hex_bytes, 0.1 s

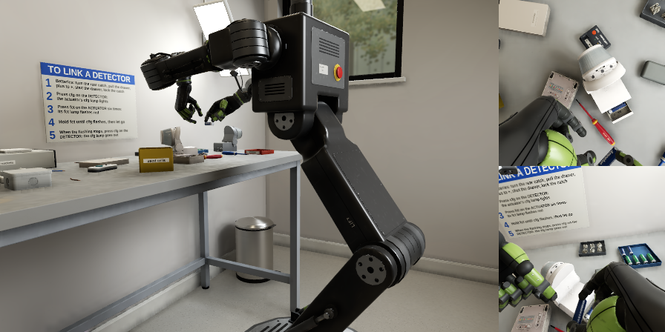R -159 -25 1439, -53 70 -47, -66 0 75, 19, tips 15 23 124, 15 71 125, 6 44 67, -10 41 59, -22 40 54. L -209 -33 1404, 60 68 41, 62 -73 30, 11, tips 15 -28 124, 15 -66 126, 7 -43 73, -10 -40 65, -21 -39 59. Base. Camera 988, 0 12 99, 100 1 0

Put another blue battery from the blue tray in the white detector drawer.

74C85382B79B80186BF408008008008008008008008008008008008008008008008128017E893D7878A6E17800800800800800800800800800800800800800800800800800800
